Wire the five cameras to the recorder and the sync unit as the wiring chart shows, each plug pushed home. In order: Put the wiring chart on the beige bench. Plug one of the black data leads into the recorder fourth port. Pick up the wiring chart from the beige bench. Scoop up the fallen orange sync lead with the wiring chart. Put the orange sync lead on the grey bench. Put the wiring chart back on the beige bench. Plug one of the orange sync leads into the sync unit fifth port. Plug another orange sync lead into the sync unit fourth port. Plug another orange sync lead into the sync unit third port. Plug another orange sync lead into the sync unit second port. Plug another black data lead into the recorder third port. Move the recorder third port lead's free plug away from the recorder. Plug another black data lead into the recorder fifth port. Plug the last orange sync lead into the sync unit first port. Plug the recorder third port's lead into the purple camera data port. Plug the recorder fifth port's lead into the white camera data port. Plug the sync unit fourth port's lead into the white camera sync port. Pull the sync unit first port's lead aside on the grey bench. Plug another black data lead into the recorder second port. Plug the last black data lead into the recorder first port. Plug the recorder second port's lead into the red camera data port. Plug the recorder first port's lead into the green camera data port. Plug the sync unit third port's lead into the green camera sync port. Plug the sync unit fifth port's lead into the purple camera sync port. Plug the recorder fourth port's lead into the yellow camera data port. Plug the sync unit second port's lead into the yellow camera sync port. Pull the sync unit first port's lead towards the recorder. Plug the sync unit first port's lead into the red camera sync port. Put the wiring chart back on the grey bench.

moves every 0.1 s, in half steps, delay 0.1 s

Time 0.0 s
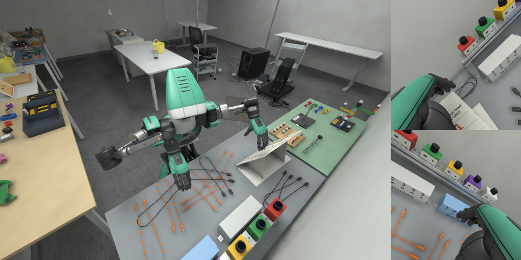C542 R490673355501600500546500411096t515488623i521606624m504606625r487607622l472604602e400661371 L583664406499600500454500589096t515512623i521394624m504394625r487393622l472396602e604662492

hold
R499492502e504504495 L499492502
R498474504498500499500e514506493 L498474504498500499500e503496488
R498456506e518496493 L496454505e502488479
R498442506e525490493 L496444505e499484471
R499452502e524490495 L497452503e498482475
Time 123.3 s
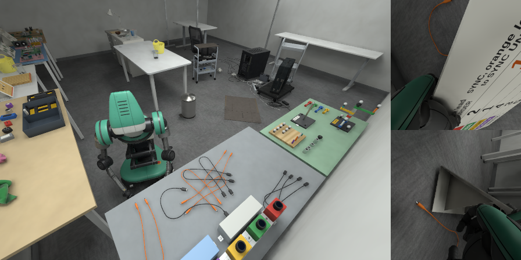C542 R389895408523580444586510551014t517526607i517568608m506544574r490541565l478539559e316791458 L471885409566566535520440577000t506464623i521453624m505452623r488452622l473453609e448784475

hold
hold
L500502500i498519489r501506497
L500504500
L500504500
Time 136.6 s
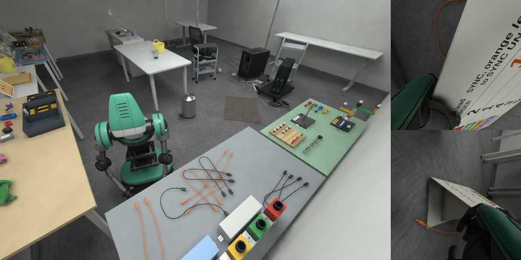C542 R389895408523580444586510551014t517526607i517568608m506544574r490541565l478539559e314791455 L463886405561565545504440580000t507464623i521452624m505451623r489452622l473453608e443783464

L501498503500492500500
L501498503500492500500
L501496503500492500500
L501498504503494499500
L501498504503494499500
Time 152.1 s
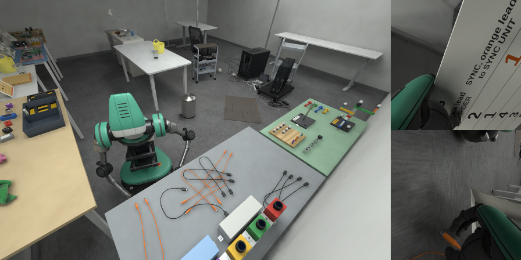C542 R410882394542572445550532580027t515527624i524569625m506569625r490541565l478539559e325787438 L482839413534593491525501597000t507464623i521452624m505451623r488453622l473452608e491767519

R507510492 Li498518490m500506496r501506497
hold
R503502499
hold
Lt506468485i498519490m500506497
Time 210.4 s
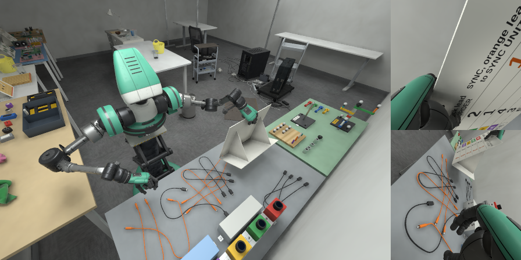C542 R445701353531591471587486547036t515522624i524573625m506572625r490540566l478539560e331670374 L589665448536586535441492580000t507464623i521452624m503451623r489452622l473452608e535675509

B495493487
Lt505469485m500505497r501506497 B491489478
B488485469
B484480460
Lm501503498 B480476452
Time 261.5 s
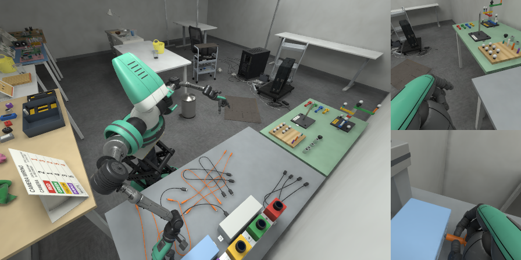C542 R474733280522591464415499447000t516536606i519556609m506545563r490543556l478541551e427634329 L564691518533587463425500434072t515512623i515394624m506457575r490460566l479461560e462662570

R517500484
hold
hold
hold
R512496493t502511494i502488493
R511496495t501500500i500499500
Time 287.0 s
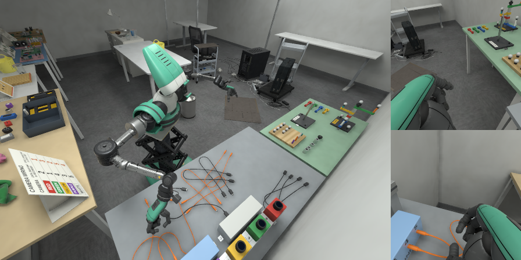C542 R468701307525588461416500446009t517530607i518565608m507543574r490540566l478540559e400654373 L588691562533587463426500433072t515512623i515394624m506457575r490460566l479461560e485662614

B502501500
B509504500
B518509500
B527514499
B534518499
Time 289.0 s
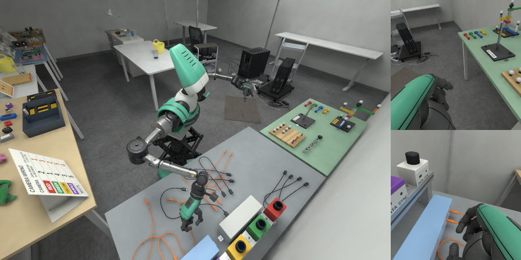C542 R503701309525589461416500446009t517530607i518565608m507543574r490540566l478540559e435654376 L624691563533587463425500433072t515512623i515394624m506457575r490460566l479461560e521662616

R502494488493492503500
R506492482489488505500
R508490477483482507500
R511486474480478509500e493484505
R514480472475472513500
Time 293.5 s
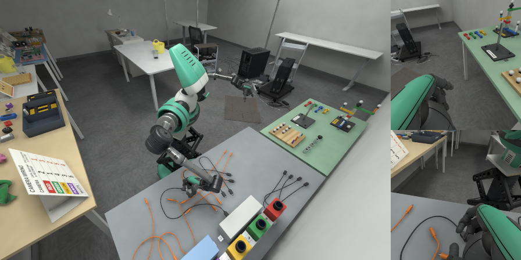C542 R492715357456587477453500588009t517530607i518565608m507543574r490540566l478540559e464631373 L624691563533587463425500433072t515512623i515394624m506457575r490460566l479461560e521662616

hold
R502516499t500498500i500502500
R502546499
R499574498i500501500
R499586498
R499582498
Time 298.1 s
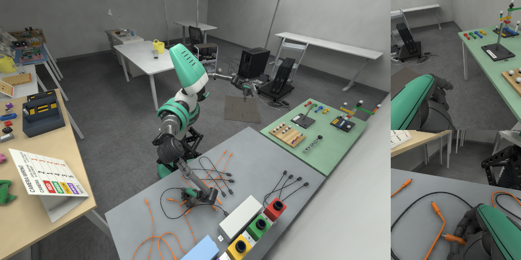C542 R489745355457587475449500586001t517534606i519556608m507543574r490540566l478540559e476644370 L624691564533587463425500433072t515512623i515394624m506457575r490460566l479461560e521662616

Rt501506497m500500497
Rt500506497i501494497m500500497r500500497
R500502500t500505498i501494498m500500497r500500497l501500498
Rt500503499i501496499m500500497l500500498
Rt500502499m500500497r500500497l500500498
Rt500503499m500500497l500500498
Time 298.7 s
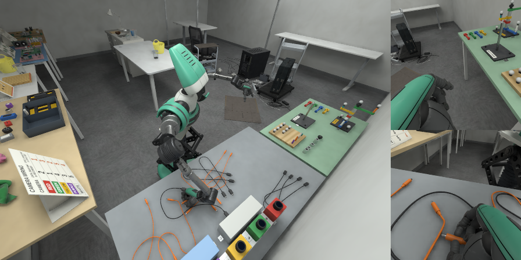C542 R489745355457587475449500586000t518535606i519555607m507543569r490540561l479540555e476644370 L624691564533587463425500433072t515512623i515394624m506457575r490460566l479461560e521662616

Rt500504499i501495498m500500497r500501497l500501498
Rt500505498i501495497m500500497l500501498
Ri501494497r500501498
Rt500506497m500501498r500501498l500501498
hold
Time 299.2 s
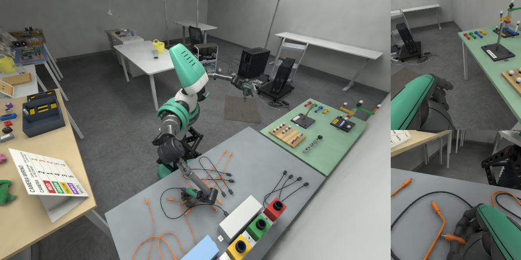C542 R489745355457587475449500586000t518535606i520555608m507543565r490541558l478541552e476644370 L624691564533587463425500433072t515512623i515394624m506457575r490460566l479461560e521662616

Ri500493496r500501499
Rm500501499r500502499
hold
hold
R500496500t500507497
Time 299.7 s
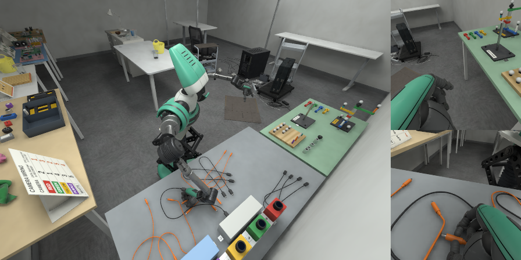C542 R489745355457587475449500586000t518535606i519555607m507545563r490543556l478542551e476644370 L624691564533587463425500433072t515512623i515394624m506457575r490460566l479461560e521662616

R500492500t501509496i502491495
R500486500t501508497i502492496
R498480501t500505498i501495497
R497466499499492498500t500504499i500496498
R495456498499482498500t500504498
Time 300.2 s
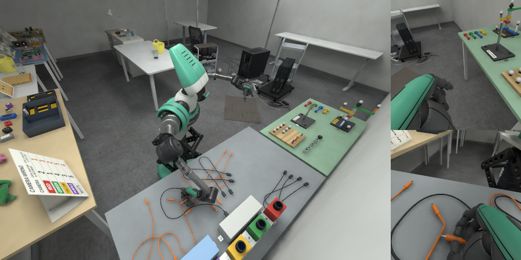C542 R489742355457587475449500586000t517535606i519555608m507545563r490543556l478542551e475643370 L624691563533587463425500433072t515512623i515394624m506457575r490460566l479461560e521662616

R495452493502472499500
R492456491502466499500
R489462485502462499500t501505498i501495497
R486466482502460499500t501504498i501496497
R484472478502460499500
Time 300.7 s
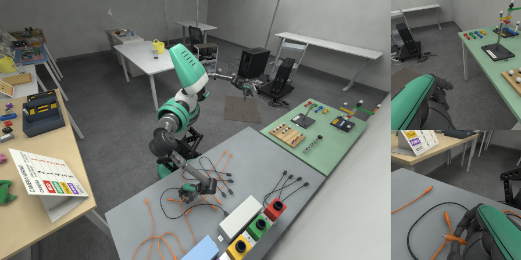C542 R488732352467588465428501569000t517535606i519555608m507545563r490543556l478542551e468635371 L624691563533587463425500433072t515512623i515394624m506457575r490460566l479461560e521662616

R483478475502460499500
R483484470502460499500
R482488467503460501500
R483492464503460501500
R482494462502460499500
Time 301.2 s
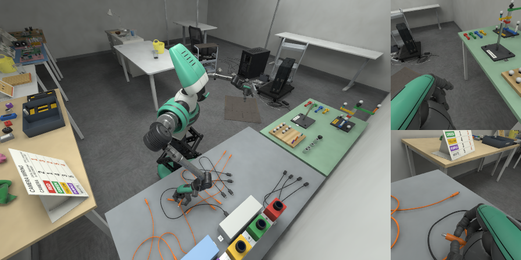C542 R484727345481589458408500540001t518535606i519555608m507545563r490543556l478542551e462628374 L624691563533587463425500433072t515512623i515394624m506457575r490460566l479461560e521662616

R483498459502462499500
R481502456502462499500i501495498
R483506455503460501500i501496498
R486506452503460501500t500505498i501495498
R488508451503460501500t500506497i501494496
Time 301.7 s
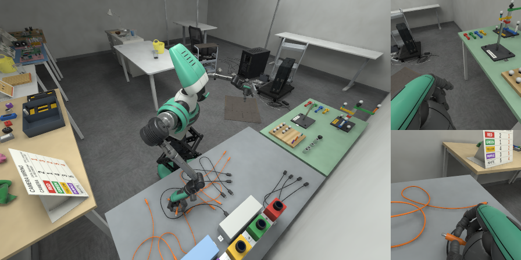C542 R480728334497590456400500507001t518535606i519555608m507545563r490543556l478542551e459623377 L624691563533587463425500433072t515512623i515394624m506457575r490460566l479461560e521662616

R490510450502460499500t500507497i501493496
R492512449502460499500t500508496i501492495
R493512448502460499500t501509496i502491495
R497512447503460501500t501510495
R501512445503460501500i502490494
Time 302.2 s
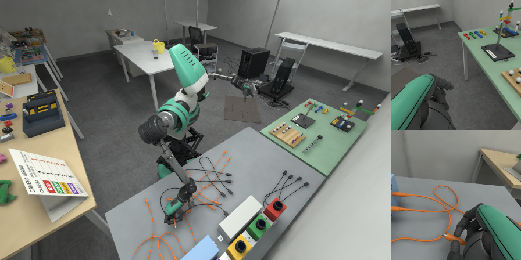C542 R479731321511591460404500473000t517535606i520555608m507545563r490543556l478542551e458621378 L624691563533587463425500433072t515512623i515394624m506457575r490460566l479461560e521662616

R504512444503460501500t501511495
R509514444503464501500
R514512446500476500500
R518510451
R513504469
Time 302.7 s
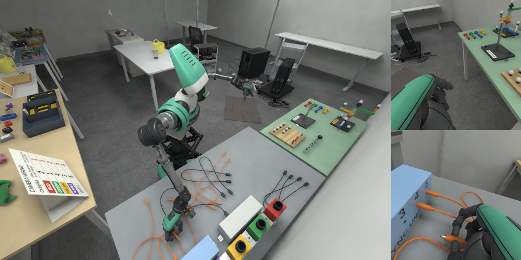C542 R482734308521592466415500447000t517535607i523554608m507545563r490543556l478542551e457625377 L624691563533587463425500433072t515512623i515394624m506457575r490460566l479461560e521662616

R505502487500500500500t503509495i498491495
Rt503510494i498491494
Rt503507496i497493496
Rt502506497i495495497
R508498492501504502500t502508496i496493496
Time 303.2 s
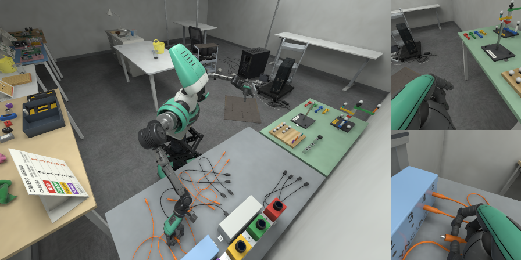C542 R483734305521592466415500447000t518535606i522554608m507545563r490543556l478542551e457627375 L624691564533587463425500433072t515512623i515394624m506457575r490460566l479461560e521662616

R522494475506516508500i500493496
R533492464510524513500
R535492464512528512500
R528494469510522509500t502510495i501491494
R519496477506512504500t502512494i501489493
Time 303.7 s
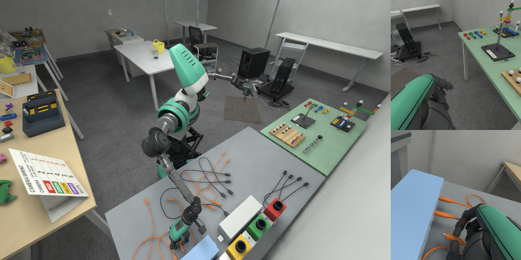C542 R489733299509595470408496461000t518535606i520555608m507545563r490543556l478542551e460636372 L624691563533587463425500433072t515512623i515394624m506457575r490460566l479461560e521662616

R511498485t502513493i501488492
Rt502514492i502487491
Rt502510495i502490494
Rt501507497i501493496
hold
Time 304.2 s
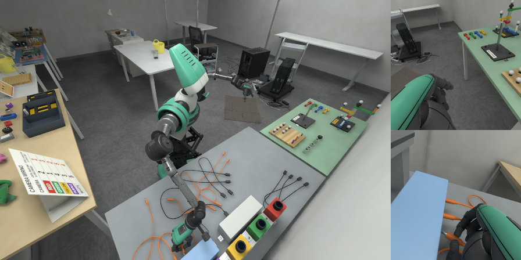C542 R490733296507596471407496464000t519535606i519555608m507545563r490543556l478542551e463640370 L624691563533587463425500433072t515512623i515394624m506457575r490460566l479461560e521662616

hold
R502500499502492499500
R502500499503482501500
R501500497504478500500
R499502498504476498500
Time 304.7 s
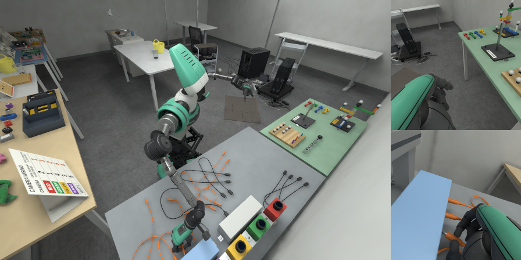C542 R491733296509596473410496457000t519535606i519555608m507545563r490543556l478542551e462640370 L624691563533587463425500433072t515512623i515394624m506457575r490460566l479461560e521662616

R499502498504476498500
R500502500503478501500
R502498499501486502500
R500498500500494500500
hold
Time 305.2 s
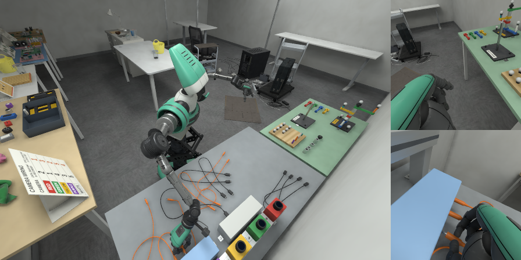C542 R491733296513596477418497443000t519535606i519555608m507545563r490543556l478542551e459638371 L624691563533587463425500433072t515512623i515394624m506457575r490460566l479461560e521662616

hold
R500500500
R500500500500498500500
R499500498502494499500
R499498498502494499500
R501498497
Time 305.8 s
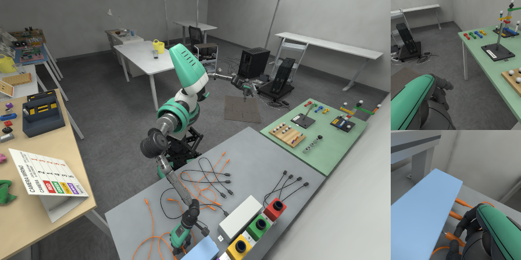C542 R491733296514596478420498440000t519535606i519555608m507545563r490543556l478542551e458637371 L624691563533587463425500433072t515512623i515394624m506457575r490460566l479461560e521662616

R503500497
R504500494
R502500495t499507497
R505498496
R505498496t500509496i502491495
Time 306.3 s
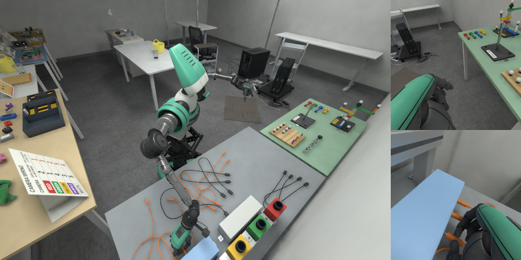C542 R491734295514597478420498440000t518535606i519555608m507545563r490543556l478542551e458638371 L624691563533587463425500433072t515512623i515394624m506457575r490460566l479461560e521662616

Rt501510495i502490493
Rt501512494i502488492
Rt501513493i502486491
R504498498t501514492i501485489
Rt502516490i502483487
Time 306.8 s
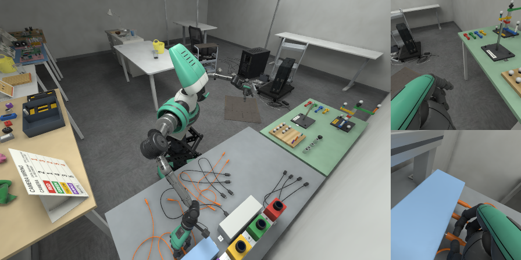C542 R491734294514597478420498440000t517536606i520555609m507545563r490543556l478542551e458638371 L624691563533587463425500434072t515512623i515394624m506457575r490460566l479461560e521662616

Rt503520487i504480484
Rt504521487
R506498498i505479483
R508498494t504521486
R512498493
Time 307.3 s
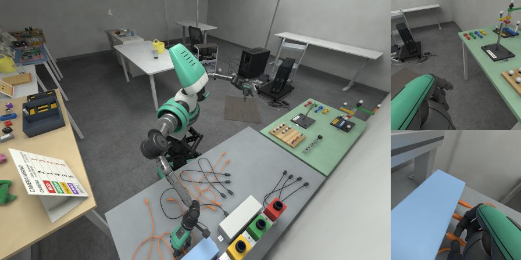C542 R492734294514597478420498440000t517536606i519555609m507545563r490543556l478542551e458638371 L624691563533587463425500433072t515512623i515394624m506457575r490460566l479461560e521662616

R513498490
R515498489
R515498489
R517496489
R518496486
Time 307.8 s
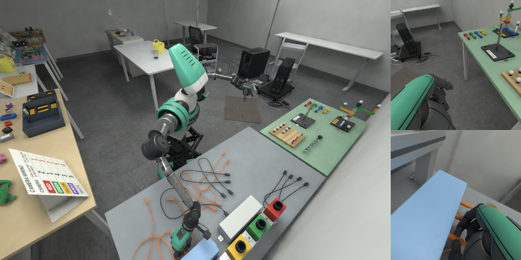C542 R492734293514597478420498441000t516537606i519555608m507545563r490543556l478542551e459640371 L623691564533587463425500434072t515512623i515394624m506457575r490460566l479461560e521662616

R517496489
hold
hold
hold
R515496494t503513493i503486492
R513496495t501502499i501497499
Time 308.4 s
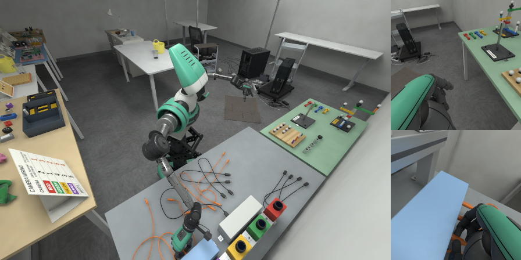C542 R493734292514597478420498441000t516537606i519555609m507545563r490543556l478542551e460641370 L623691564533587463425500434072t515512623i515394624m506457575r490460566l479461560e521662616

R510496498t500499500i500501500
R507498501t501498500
R503498507t500497500i500500499
R499492509t500496500i500500499
R495480513t500493501i499506499m500499503r500498502l500499502
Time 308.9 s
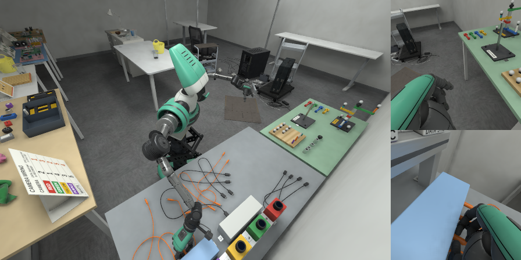C542 R494733293514596478420498440003t516535606i518560610m507545563r490543556l478542551e460640370 L624691563533587463425500433072t515512623i515394624m506457575r490460566l479461560e521662616

R492466516t501495501i499506498m500498507r500499504l500499503
R487448521m500498507r500497505l501498506
R480434526t501500500i500501499m499499507r500499506l500500504
R471420534i500499500m499500505l500500502
R464410543r500500504l500500502
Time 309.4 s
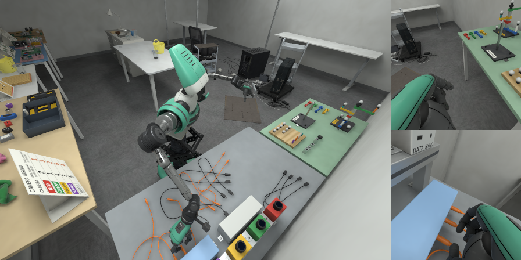C542 R491722297515596478420498440009t517530606i517565608m506543571r490540562l478540556e456630374 L624691563533587463425500433072t515512623i515394624m506457575r490460566l479461560e521662616

R459408552502500499500
R454414556m500501501r500500502
R453436559502502499500l500500502
R455458554502502499500e448466552
R472480536e458490529
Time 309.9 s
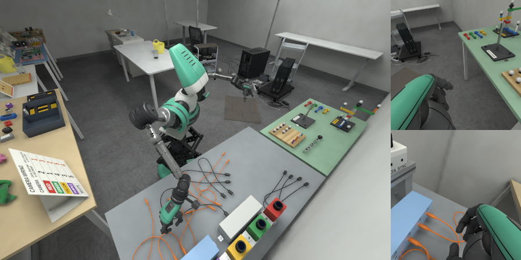C542 R480702311516596478420499440009t517530606i517565608m506543574r490540565l478540559e448610389 L624691564533587463425500433072t515512623i515394624m506457575r490460566l479461560e521662616

Rl501499501
R498500501503500501500
hold
hold
hold
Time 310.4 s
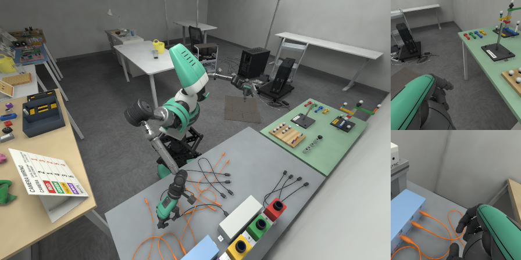C542 R478701314516596479420500440009t517530606i517565608m506544574r490540566l479539560e442609393 L624691563533587463425500433072t515512623i515394624m506457575r490460566l479461560e521662616

B497502500
B487507501
B475514502
B466519503
B465521503
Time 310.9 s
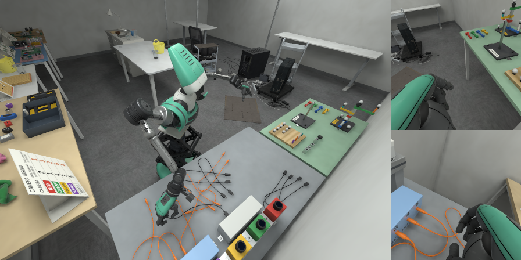C542 R475701318515597479420500440009t517530606i517565608m506544574r490540566l479539560e439609397 L620691569533587463426500433072t515512623i515394624m506457575r490460566l479461560e518662620

B470518502
B481511501
hold
hold
hold
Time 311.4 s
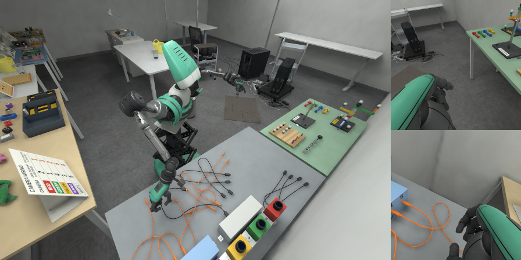C542 R467700329516596479420500440009t517530606i517565608m506544574r490540566l479539560e431609408 L611691580533587463426500433072t515512623i515394624m506457575r490460566l479461560e508662631

hold
hold
hold
hold
hold
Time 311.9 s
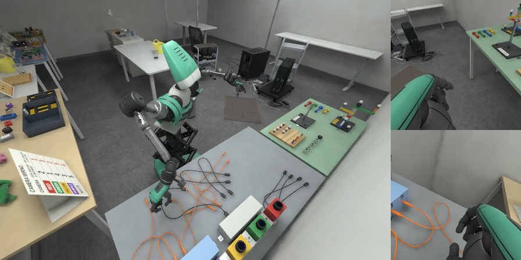C542 R467700329516596479420500440009t517530606i517565608m506544574r490540566l479539560e431609408 L611691580533587463426500433072t515512623i515394624m506457575r490460566l479461560e508662631

hold
hold
hold
R503502501501502497500
R514510503502504488500
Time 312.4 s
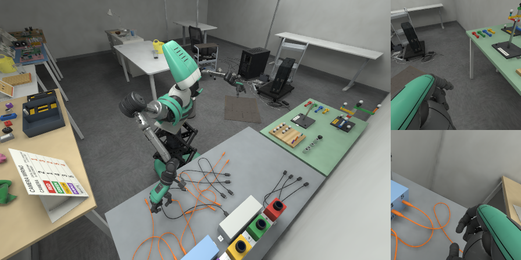C542 R468700329516596479420500440009t517530606i517565608m506544574r490540566l479539560e431609408 L611691580533587463426500433072t515512623i515394624m506457575r490460566l479461560e508662631

R530518509503510477500e496506495
R544526517504516464500e495508493
R560532521508522451500e494514492
R575534525511530437500e489520489
R592532529515540427500e488524486
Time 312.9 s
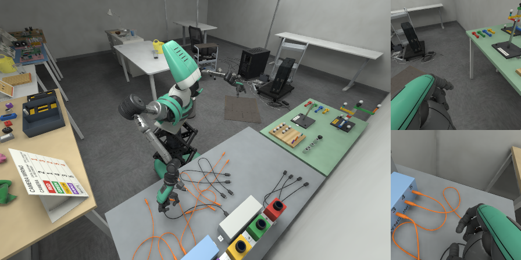C542 R479706332540589479417526451009t517530606i517565608m506544574r490540566l479539560e430611406 L611691580533587463426500433072t515512623i515394624m506457575r490460566l479461560e508662631

R605524535522550417500e485528485
R616514534530558410500e486532482
R620502535538568402500e485536480
R623488530547576398500e485540480
R619476527559584396500e486544477
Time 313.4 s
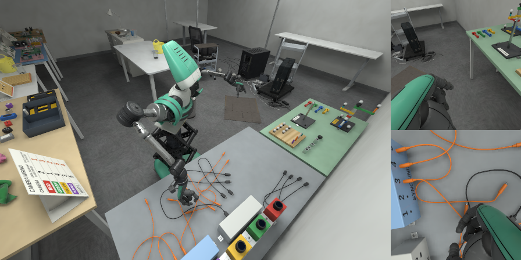C542 R508708340580548464449586501009t517530606i517565608m506544574r490540566l479539560e428618402 L611691580533587463426500433072t515512623i515394624m506457575r490460566l479461560e508662631

R612466519569588394500
R602454510579592392500
R587454501589594392500
R573456494598594392500
R558462489604594395500e497562477
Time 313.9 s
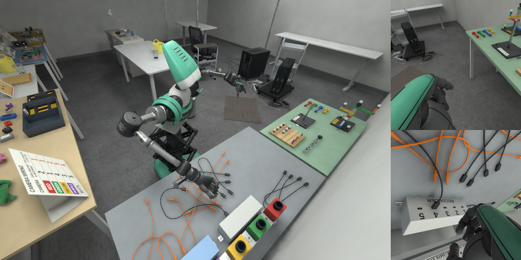C542 R532698341560518422555561557009t517530606i517565608m506544574r490540566l479539560e426629396 L611691580533587463426500433072t515512623i515394624m506457575r490460566l479461560e508661631

R543472484609592397500e504556479
R531482485610588399500e511550480
R519494488609586401500
R510506492605584407500
R503520497601582415500
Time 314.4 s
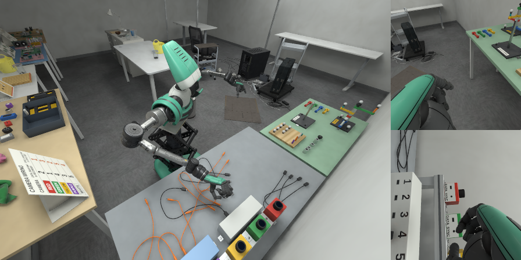C542 R539695338528560425589455497009t517530606i517565608m506544574r490540566l479539560e427642391 L611691580533587463426500433072t515512623i515394624m506457575r490460566l479461560e508662631

R497530503594580422500
R493538514587578432500
R489540522579576439500
R488542529570572449500
R488542533561566460500
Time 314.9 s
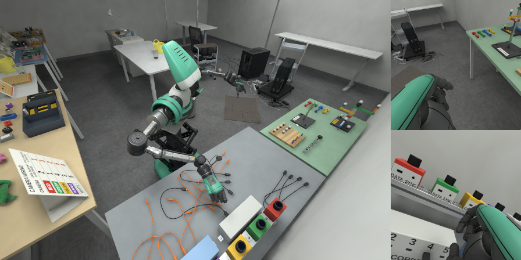C542 R538705342537585463523453415009t517530606i517565608m506544574r490540566l479539560e431653388 L611691580533587463426500433072t515512623i515394624m506457575r490460566l479461560e508662631

R488538535552558468500
R488532535544552475500
R488528533535544481500
R488522529530536488500
R492516523520526492500
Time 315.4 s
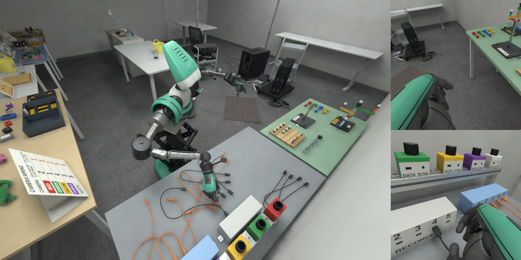C542 R536713351546586479473491404009t517530606i517565608m506544574r490540566l479539560e436660386 L611691580533587463426500433072t515512623i515394624m506457575r490460566l479461560e508662631

R495508515514516497500
R497506508506508500500
hold
hold
R500500500500500500500
hold
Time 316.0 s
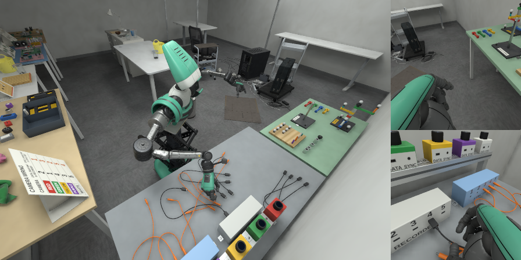C542 R535715353546587481463500407009t517530606i517565608m506544574r490540566l479539560e438662386 L611691580533587463426500433072t515512623i515394624m506457575r490460566l479461560e508662631

R500504500t500498500i500501500
R500530500
R498560501
R498582501
R500586500
R500576500
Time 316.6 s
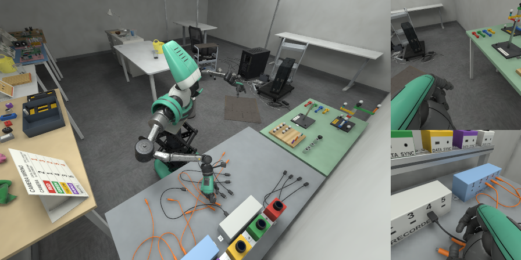C542 R535725353546587481463500407011t517528606i517566608m506544574r490540566l479539560e439665386 L611691580533587463426500433072t515512623i515394624m506457575r490460566l479461560e508662631

R501558502
R501532502
hold
hold
R498498501502500499500
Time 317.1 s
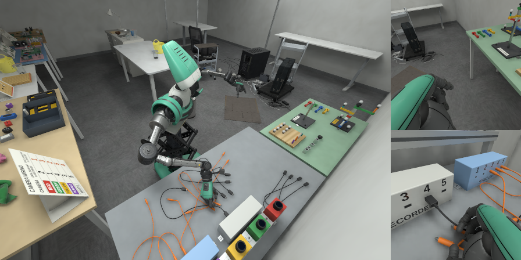C542 R535738353546587481463500407012t517528606i517566608m506544574r490540566l479539560e442670386 L611691580533587463426500433072t515512623i515394624m506457575r490460566l479461560e508662631

hold
hold
R500500500
R502502499
R506506498
R507508497500502500500
